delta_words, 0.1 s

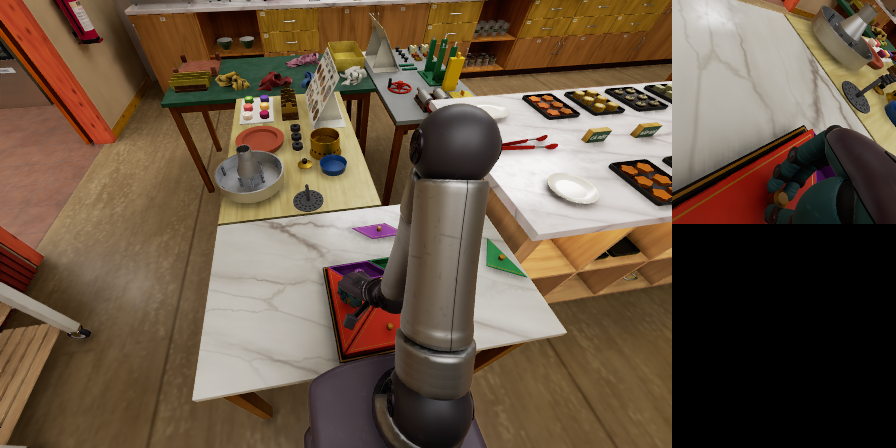R 40 751 345, 0 100 2, -64 -2 77, 9, tips 15 34 125, 24 57 125, 6 59 125, -10 43 56, -22 42 51. Base. Camera 825, 0 76 65, 100 0 0

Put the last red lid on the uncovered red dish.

R down 1 open 1t500498500i500502500m500502500r500500500l501499501 B500500500
